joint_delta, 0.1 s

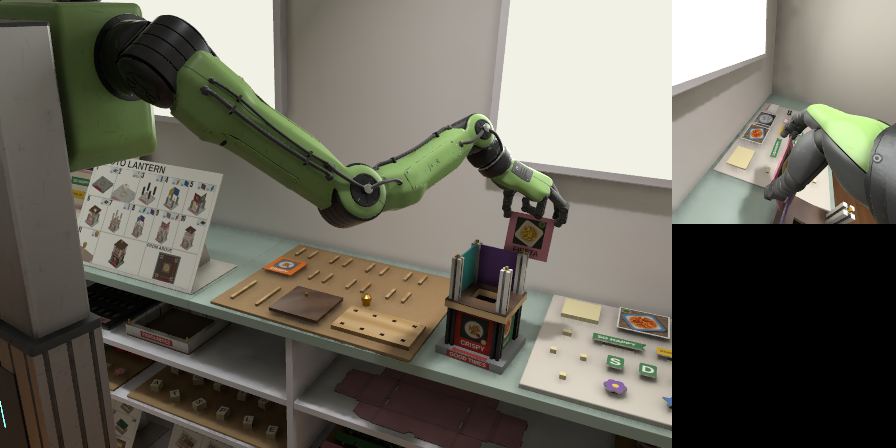R joints 36 36 69 -72 78, 636 -539 281, 44 2 -90, 14 -99 5, 79, tips 15 -1 125, 24 90 126, 6 97 125, -10 42 59. Torso joints 786. Base. Camera -514 -896 685, 76 55 -35, 59 -81 1

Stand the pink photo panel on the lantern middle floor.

R505509526423458485t500506501i500500500m500494500r500500500 B500500500
